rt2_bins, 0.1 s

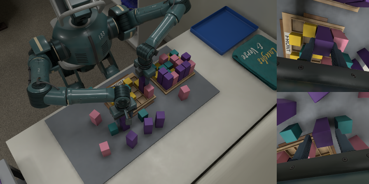R 481 -33 112, 1 -1 -100, -3 -100 1, 57. L 355 158 126, 0 0 -100, 99 11 0, 37. Base. Camera 900 -227 1075, -45 29 -85, 53 85 1

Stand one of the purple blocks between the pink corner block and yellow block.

0 128 128 128 128 128 128 123 128 128 127 128 128 128 190 128 128 128
